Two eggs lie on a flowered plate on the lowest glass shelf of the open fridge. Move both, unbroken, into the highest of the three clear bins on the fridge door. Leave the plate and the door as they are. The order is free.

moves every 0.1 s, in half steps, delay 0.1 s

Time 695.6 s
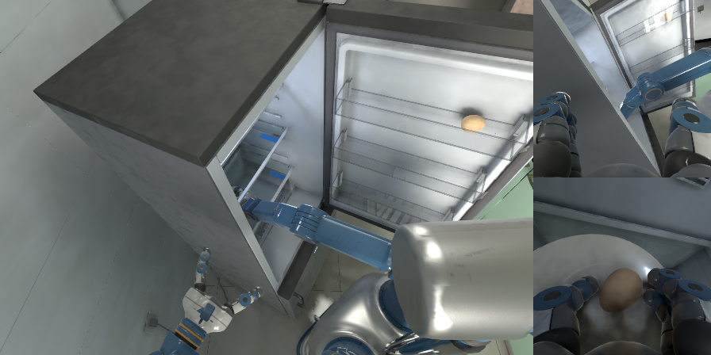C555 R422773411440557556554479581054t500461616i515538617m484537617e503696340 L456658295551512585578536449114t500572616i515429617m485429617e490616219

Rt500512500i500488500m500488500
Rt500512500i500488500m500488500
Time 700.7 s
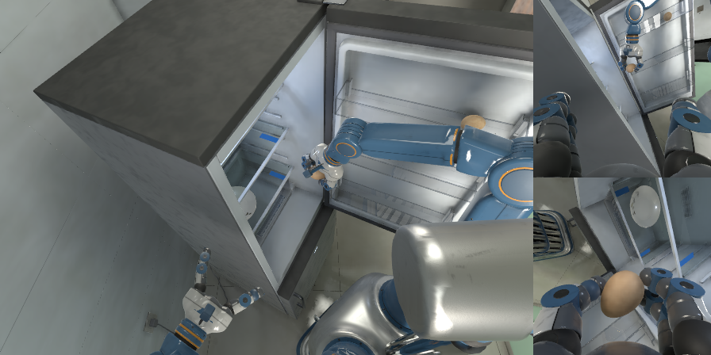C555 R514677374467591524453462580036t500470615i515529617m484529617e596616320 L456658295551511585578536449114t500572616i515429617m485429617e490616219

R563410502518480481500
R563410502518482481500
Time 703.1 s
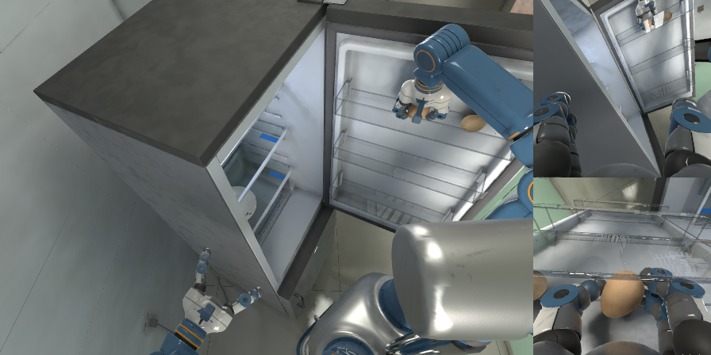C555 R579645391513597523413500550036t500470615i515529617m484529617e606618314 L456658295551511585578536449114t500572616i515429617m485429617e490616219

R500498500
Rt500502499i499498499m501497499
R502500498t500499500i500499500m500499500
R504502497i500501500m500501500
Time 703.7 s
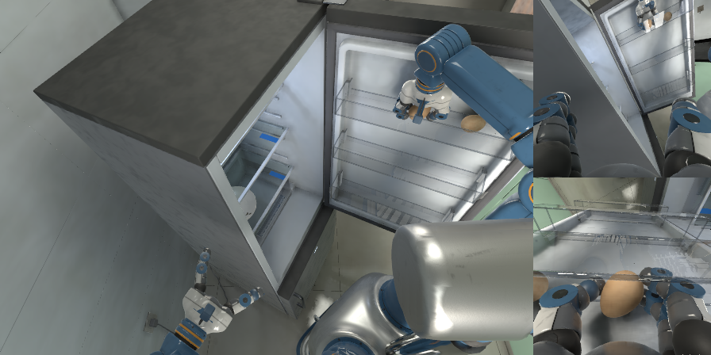C555 R579645391513597523413499550038t500469616i516530617m484530617e607618314 L456658295551511585578536449114t500572616i515429617m485429617e490616219

R507498495t500497500i500503500m500503500
R505500495t500490500i500509500m500509500
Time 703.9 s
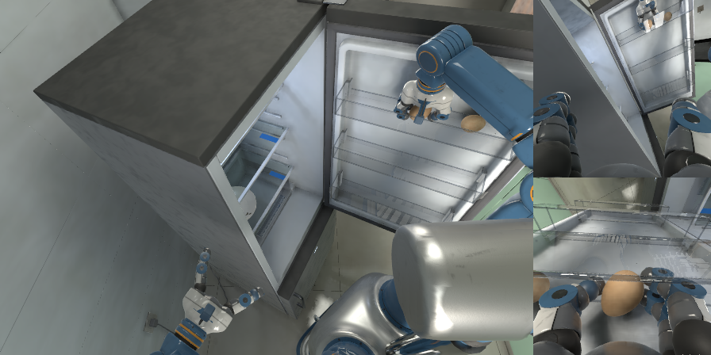C555 R580645390513597523413499550040t500468616i516531617m484531617e607618313 L456658295551511585578536449114t500572616i515429617m485429617e490616219

R506500497
R505488495502500498500m501507500
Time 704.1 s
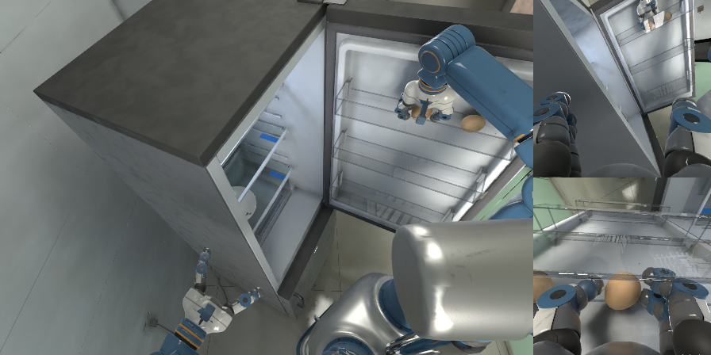C555 R581645390513597523413499550045t500465616i516533617m484533617e608618313 L456658295551511585578536449114t500572616i515429617m485429617e490616219

R501468494507500493500
R497446490515500490500i500502500
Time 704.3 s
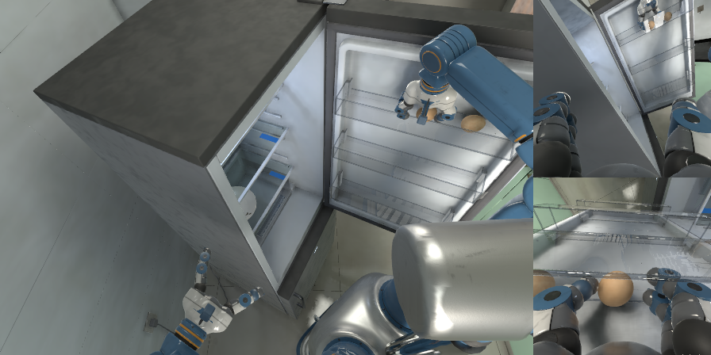C555 R582644389513596523414500550056t500460616i516538617m484538617e608618312 L456658295551511585578536449114t500572616i515429617m485429617e490616219

R494426487522502487500m500501500
R489420479526502484500
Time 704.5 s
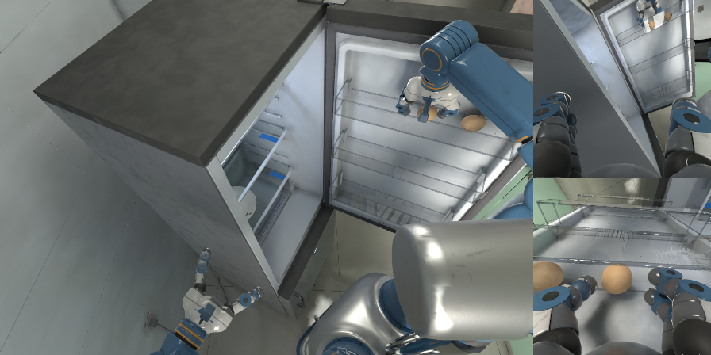C555 R581639388517594528413500550058t500459616i516540617m485540617e608618312 L456658295551511585578536449114t500572616i515429617m485429617e490616219

R482426468530500484500
R471448449530500482500
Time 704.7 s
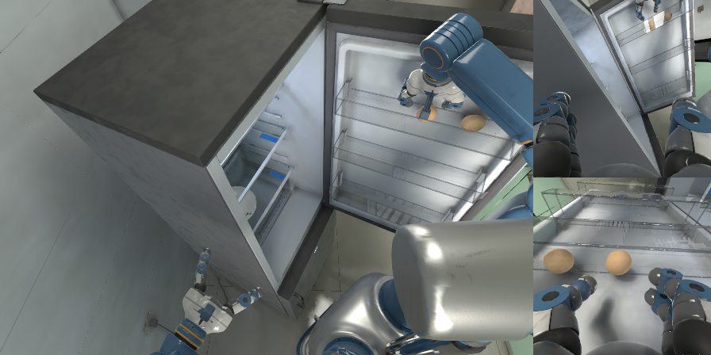C555 R580630386522590537414500551059t500458616i516540617m485540617e608618311 L456658295551511585578536449114t500572616i515429617m485429617e490616219

R460476429530500482500
R455502423528500484500
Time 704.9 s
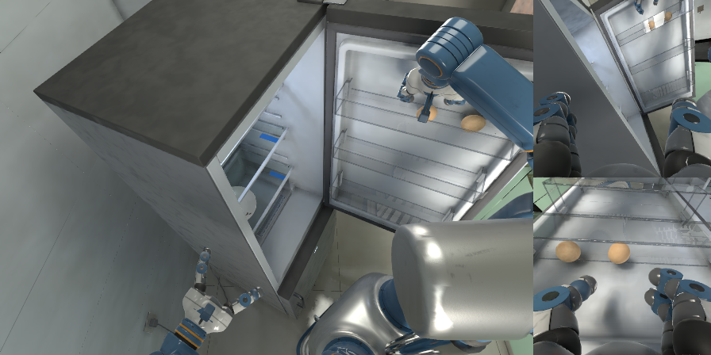C555 R577624381528584547414500551059t500458616i516540617m485540617e609618309 L456658295551511585578536449114t500572616i515429617m485429617e490616219

R458524427522500487500
R471528449513500492500
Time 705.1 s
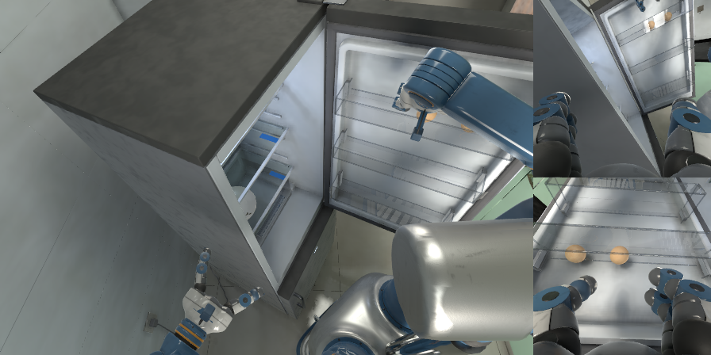C555 R572624372533576556414500551059t500458616i516540617m485540617e612619306 L456658295551511585578536449114t500572616i515429617m485429617e490616219

R489514477
R497504496500500500500
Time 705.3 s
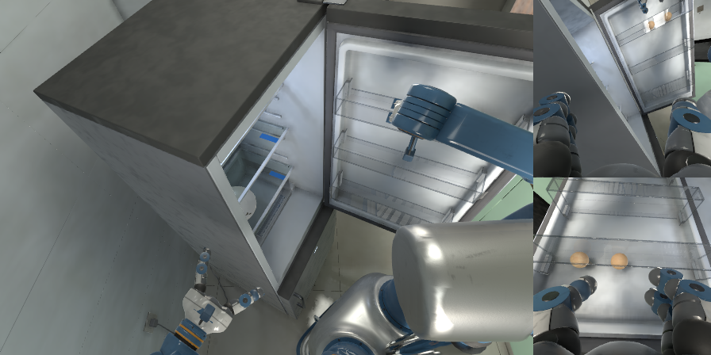C555 R568627366536571561414500551059t500458616i516540617m485540617e613620304 L456658295551511585578536449114t500572616i515429617m485429617e490616219

R500500502
hold
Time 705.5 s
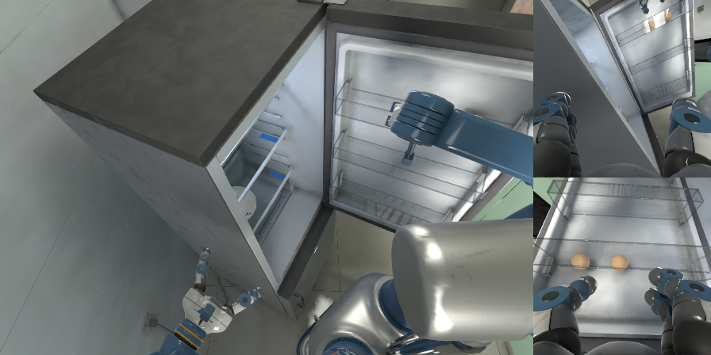C555 R568627366536570561414500551059t500458616i516540617m485540617e613620304 L456658295551511585578536449114t500572616i515429617m485429617e490616219

hold
hold
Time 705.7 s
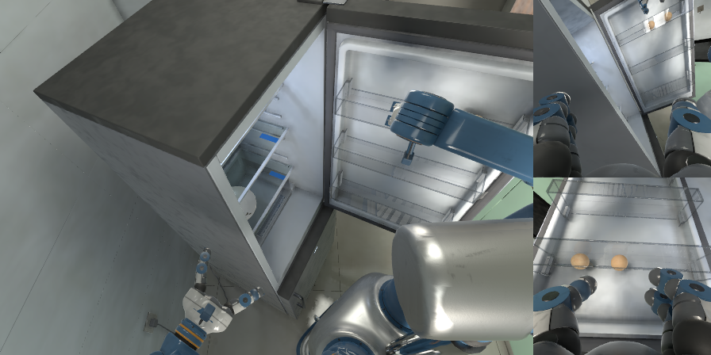C555 R568627366536571561414500551059t500458616i516540617m485540617e613620304 L456658295551511585578536449114t500572616i515429617m485429617e490616219

hold
hold
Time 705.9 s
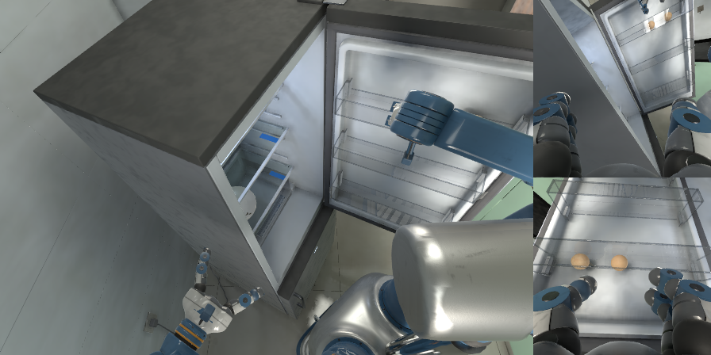C555 R568627366536571561414500551059t500458616i516540617m485540617e613620304 L456658295551511585578536449114t500572616i515429617m485429617e490616219

hold
hold
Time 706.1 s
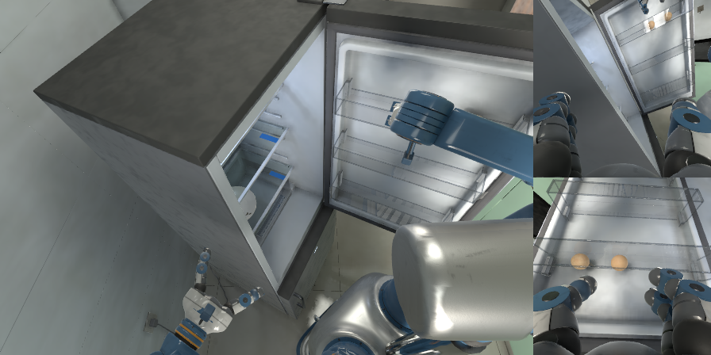C555 R568627366536571561414500551059t500458616i516540617m485540617e613620304 L456658295551511585578536449114t500572616i515429617m485429617e490616219

hold
hold
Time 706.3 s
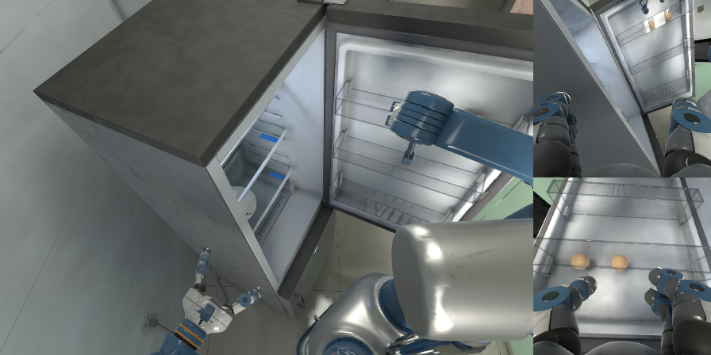C555 R568627366536571561414500551059t500458616i516540617m485540617e613620304 L456658295551511585578536449114t500572616i515429617m485429617e490616219

done
